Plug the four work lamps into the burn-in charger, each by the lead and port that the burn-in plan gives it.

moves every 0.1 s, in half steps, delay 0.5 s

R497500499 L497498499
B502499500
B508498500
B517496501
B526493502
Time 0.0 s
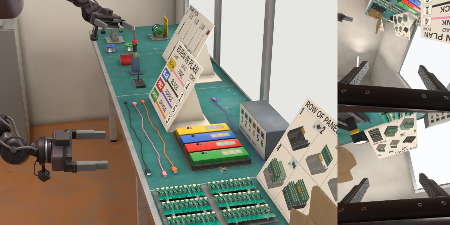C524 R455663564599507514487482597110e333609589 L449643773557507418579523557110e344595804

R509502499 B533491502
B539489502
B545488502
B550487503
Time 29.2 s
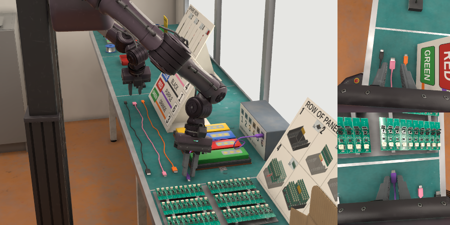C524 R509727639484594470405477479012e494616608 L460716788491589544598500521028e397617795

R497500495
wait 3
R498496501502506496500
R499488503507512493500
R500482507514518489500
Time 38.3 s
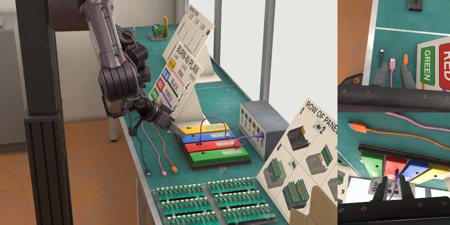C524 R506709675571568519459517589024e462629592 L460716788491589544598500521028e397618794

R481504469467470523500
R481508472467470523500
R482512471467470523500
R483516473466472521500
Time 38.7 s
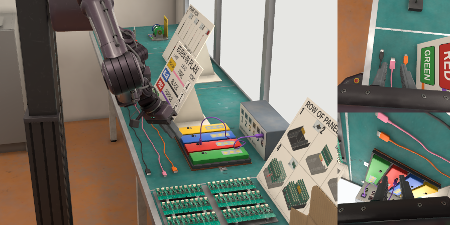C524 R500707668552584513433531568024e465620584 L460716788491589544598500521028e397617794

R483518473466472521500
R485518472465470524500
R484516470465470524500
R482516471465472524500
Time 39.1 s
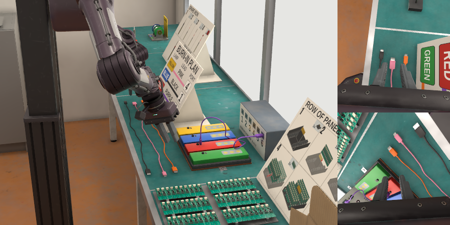C524 R497708662535594500415532541024e463618581 L460716788491589544598500521028e397617794

R483516473467472523500
R484516474469474522500
R486514478471476518500
R490510483478482514500
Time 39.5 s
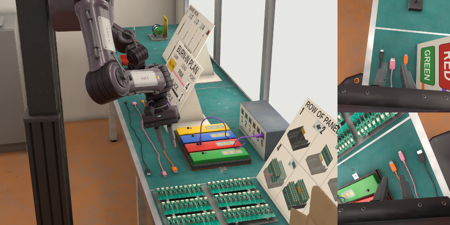C524 R494711656523596484405526516024e455629589 L460716788491589544598500521028e397617794

R493504488485488509500
R493502493491494505500
hold
hold
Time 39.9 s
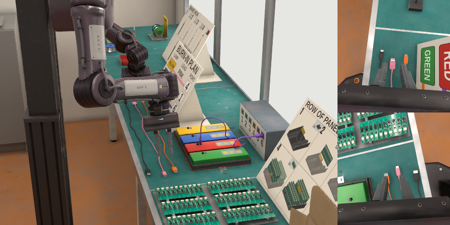C524 R491714649512592462401508488024e444639604 L460716788491589544598500521028e397617794

hold
hold
R500516500497500499500 L496514498503500501500
R499532498493500497500 L496530498507500503500
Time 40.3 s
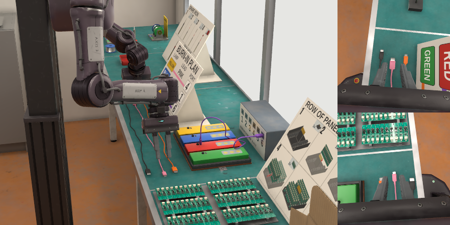C524 R490716647510588454402500479024e442642610 L460716788491589544598500521028e397617794

R501538497493500497500 L498536501508500502500
R501538497494500499500 L498534501507500500500
R498530497494500499500 L496528500506500501500
R496522498 L496520500
R497518499 L496516498
R499516498 L498514497
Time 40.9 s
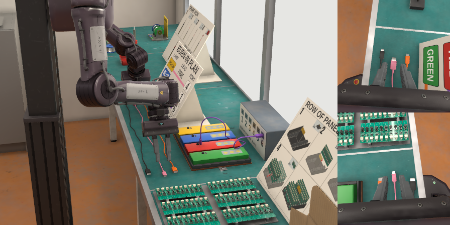C524 R490718647510587452402500479024e447641610 L460719788490588546598500521028e400619796

L501510497
R499502498
hold
R499502498500500500476 L499502498500500500472
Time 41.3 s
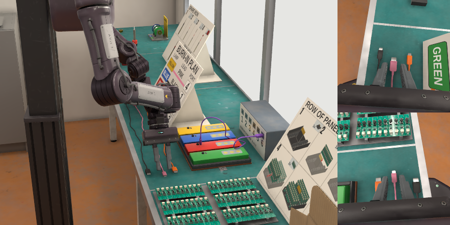C524 R490726647511585448402500479024e455640611 L460726789489586550598500521028e406621797

hold
hold
hold
hold
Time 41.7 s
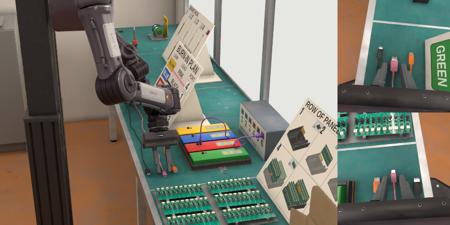C524 R490728647511585448402500479024e458640611 L459728789489586550598500521027e407622796

L499502498
hold
hold
R498484501507504496500 L504488479499506498500
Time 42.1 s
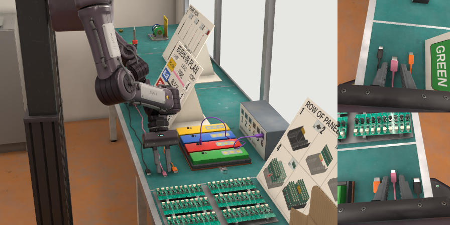C524 R490728647511585448402500479015e458640611 L459728789489585551598500521027e408622796

R499464503512510493500 L508474460497512499500
R500448504517514490500 L514456442500518500500
R502442503521518485500 L518446426500522500500
R507448500523520484500 L523442418500526500500
R513460499523520484500 L527444413500530500500
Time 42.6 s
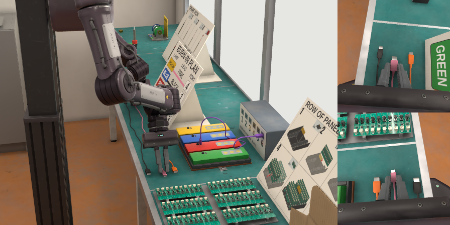C524 R490728647511585448402500479011e458640611 L459728789489585551598500521015e408622796

R518474498526520484500 L535450413500532500500
R520484497526522484500 L544456414501534502500
R520486495526522484500 L548464417500536500500
R517486494527520483500 L549468419500536500500
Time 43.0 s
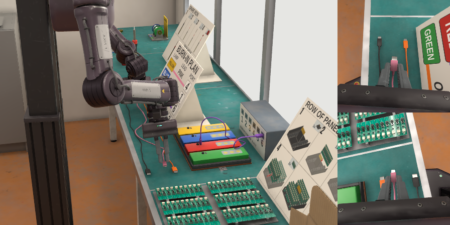C524 R490718648514590458401510490011e449639605 L463720776496586551600500508015e412620800

R517484494527520483500 L549470419500536500500
R518484496526520484500 L547472420500536500500
R520484497526520484500 L549472423500536500500
R521486496527522483500 L552470424499536498500
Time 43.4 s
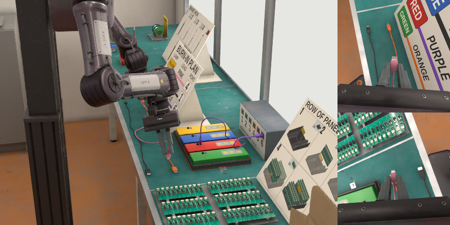C524 R494712648520594473403523509011e452632593 L471708757508586551599500483015e425623800

R520486495527522483500 L558472422499538498500
R520484495525520483500 L563472424500538500500
R523482495525520483500 L571474428498536501500
R521482496526520482500 L579478433497534499500
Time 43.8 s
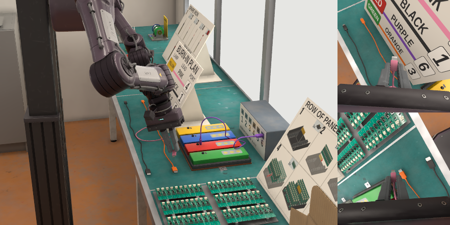C524 R499709647528595488410531530011e459618579 L482702739522586546590500456015e437628793

R520482495525522483500 L587480439499532498500
R520482495525522483500 L592482448500532500500
R520484495526520484500 L597486455500528500500
R520482495525520483500 L598488461499526498500
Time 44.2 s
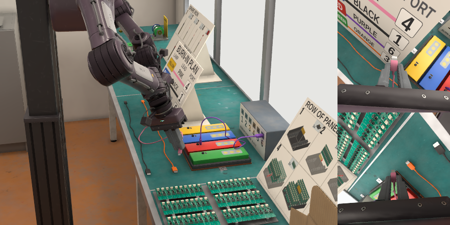C524 R503705646539592501420533550011e459608572 L495695722535586538574500432015e448633784

R521482496525522483500 L597488464497526499500
R520482495525522483500 L597488464497526499500e558482460
R519482493525520483500 L596494462499526498500e566472459
R519482493526520484500 L595504463500524500500
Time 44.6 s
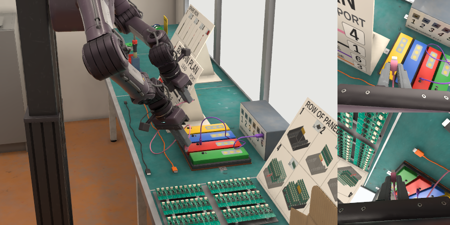C524 R509702644551585511434531569011e456604569 L515691707543586528554501416015e457635774

R520480495526522484500 L572538468498518501500
R519480493525522483500 L546570476497512499500
R517482494523520484500 L526578489
R516484495521518485500 L515568498
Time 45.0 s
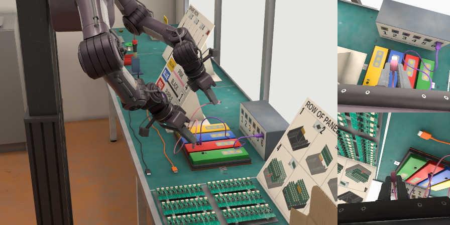C524 R514698643564575517450523584011e453603568 L537689698548586519536500407015e468633765

R511486495516514488500 L515544502
R506490499512508493500 L520522506
R503494501505504497500 L513508506
hold
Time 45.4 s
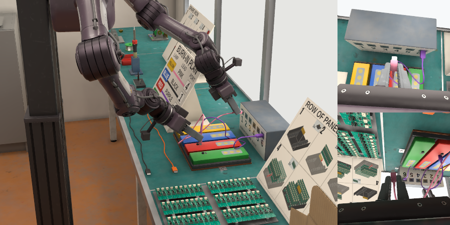C524 R519694641575563519467511594011e451605568 L554697690549586512522500403015e480626756

R498498501
hold
hold
hold
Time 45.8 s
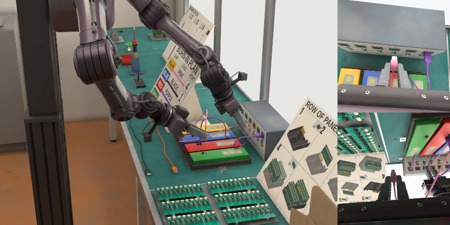C524 R521691640582554518477501597011e450607570 L558707690550586511522500402015e482625750

R498498504 L498500504
hold
L498498504
R498500504
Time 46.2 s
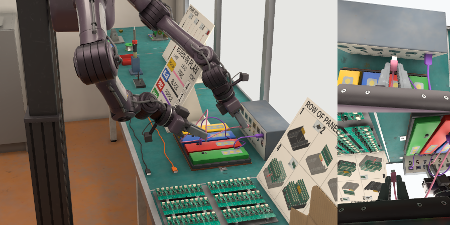C524 R522691639583553518478500598011e450608570 L559708690550586511522500402015e482625750

hold
hold
L507498503502502499500
L515498505504504500500
L515498505
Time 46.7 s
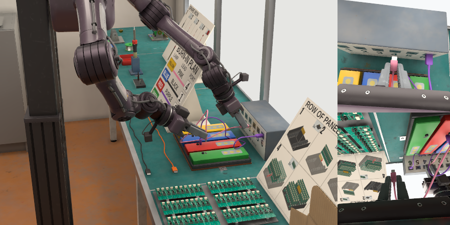C524 R522691640583553518478500598011e450608570 L559708691550586511522500402015e482625750

L512500504
L512498504
L513498506
L519498507
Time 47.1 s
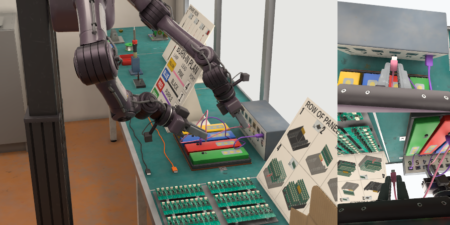C524 R522691640583553518478500598011e450608570 L561708691550586511521501402015e482625750

L523498507
hold
hold
L505498504
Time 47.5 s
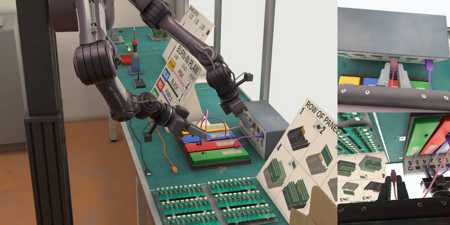C524 R522691640583553518478500598011e450608570 L563708691550586512520502402015e483624748

L499498503
L497498502
L496498500e504494500
L494498501
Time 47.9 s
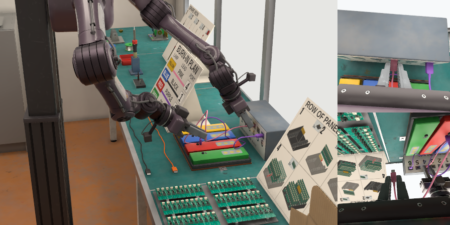C524 R522691640583553518478500598011e450608570 L564708692549586512520502402015e484623746

hold
hold
L496498500500500500513
hold
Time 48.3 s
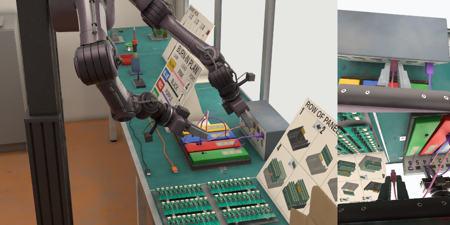C524 R522691640583553518478500598011e450608570 L564708692550586512520502402015e484623747

hold
hold
R498498501
hold
L494486501
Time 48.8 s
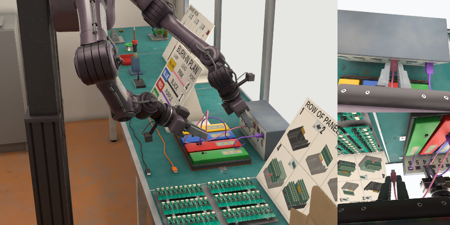C524 R522691640583553518478500598011e450608570 L564708692550586512521502402015e484623747

L491466501
L480444503
L467424504
L450424514498498501500
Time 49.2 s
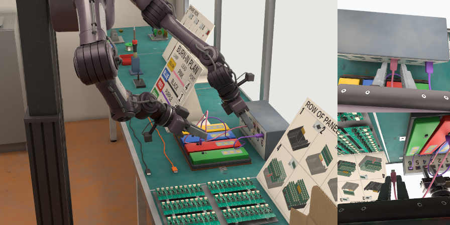C524 R522691640583553518478500598011e450608570 L564708691550586512520502402028e484623747

L430438527499496503500
R495498515 L416454535501494502500
R493496535 L407466540500494500500
R489496558 L404472542498494501500
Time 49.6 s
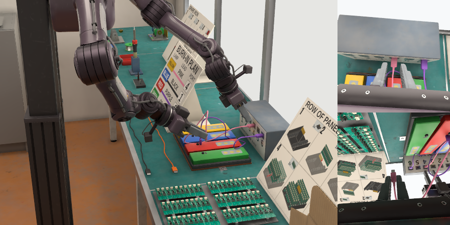C524 R522691640583553518478500598011e450608570 L561699691550586512520502402028e483623751

R485496579 L402474544499494503500
R484496592 L404476547499492503500
R484496599 L407478550e420518530
R481494603502500499500 L412482559499494503500e420510538
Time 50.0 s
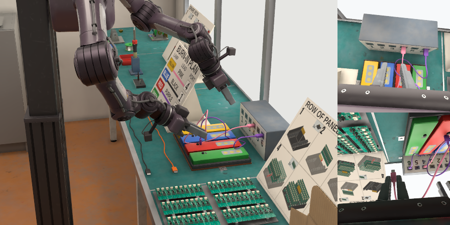C524 R522691642583553518478500598011e450609570 L545686697549586512523501403028e474630763

R481494603 L422488571499494503500e415496550
R483494602 L431494582499496503500e419482564
R483494602 L445500590e431464571
R483494602 L455504595499498503500e439450577
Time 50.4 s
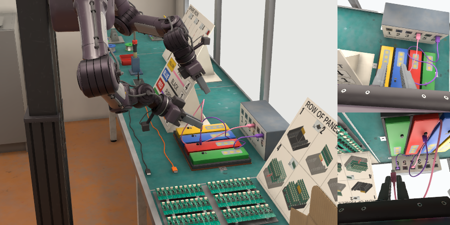C524 R519691660583553518478500598011e450620578 L524681707548587513527500404028e456636773

R483496602 L465508599500498504500e453434580
R484500599 L470510596e472412585
R484510597 L473510589e486394584
R492532578 L477508573499498503500e493406570
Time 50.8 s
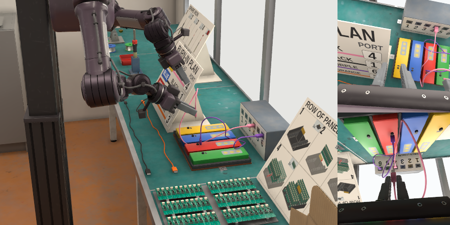C524 R516689683583553519478500598011e450634595 L508678723546588514530499405028e438635785

R502564546 L481506554e496426543
R509576518502500499500 L490502530500500500500e496452524
R508568502 L494500509
R505554497
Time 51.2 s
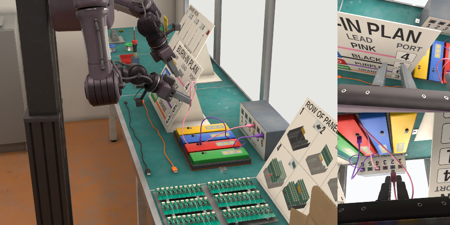C524 R512690706583553518479500598011e448643617 L501680745544589514531500405028e428619804

R501544497
R497528499
R496512498
hold
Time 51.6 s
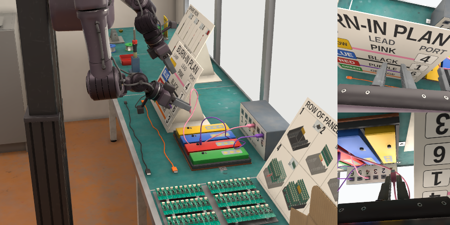C524 R513703716584552518479500598011e447645631 L498681756543589514531500405028e427602814

hold
hold
hold
R501498497
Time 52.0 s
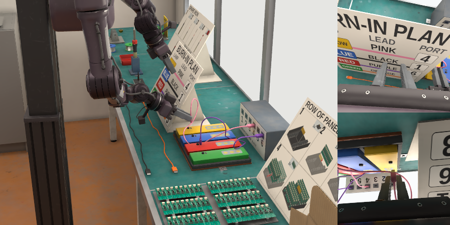C524 R514712715583552518479500598011e447645635 L498681756543589514531500405028e427601815

R500498496 L500498496
R500498496
hold
hold
R500508496
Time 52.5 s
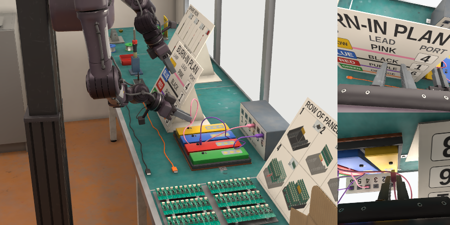C524 R514712715583552518479500598011e447645635 L498681756543589514531500405028e427601815

R500518496498502501500
R498520497
R497516499
R499512498
